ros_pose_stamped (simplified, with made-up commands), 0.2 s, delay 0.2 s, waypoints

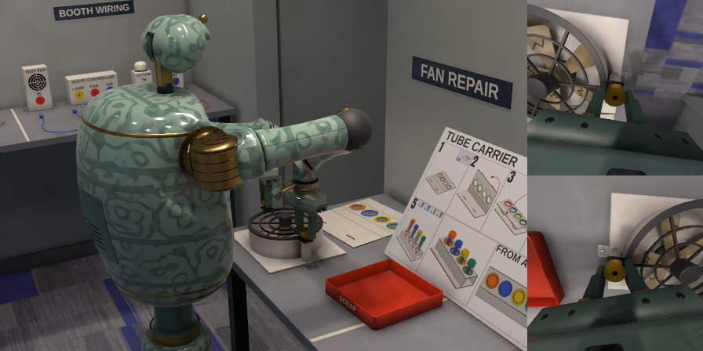R 386 -20 91, 0 1 -100, -21 98 1, 34. L 405 225 92, 0 0 -100, 20 98 0, 33. Base. Camera -536 -1469 911, 45 82 -36, 87 -50 -4
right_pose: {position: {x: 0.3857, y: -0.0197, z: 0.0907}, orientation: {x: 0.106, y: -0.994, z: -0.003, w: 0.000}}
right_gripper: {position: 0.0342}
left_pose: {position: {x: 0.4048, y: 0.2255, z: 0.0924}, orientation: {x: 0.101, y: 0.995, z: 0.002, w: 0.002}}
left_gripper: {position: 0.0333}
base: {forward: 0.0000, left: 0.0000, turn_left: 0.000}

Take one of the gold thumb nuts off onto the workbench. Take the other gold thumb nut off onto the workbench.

right_pose: {position: {x: 0.3851, y: -0.0198, z: 0.0941}, orientation: {x: 0.320, y: -0.947, z: -0.002, w: 0.001}}
right_gripper: {position: 0.0000}
left_pose: {position: {x: 0.4044, y: 0.2255, z: 0.0957}, orientation: {x: -0.116, y: 0.993, z: 0.003, w: 0.001}}
left_gripper: {position: 0.0000}
base: {forward: 0.0003, left: 0.0004, turn_left: 0.000}
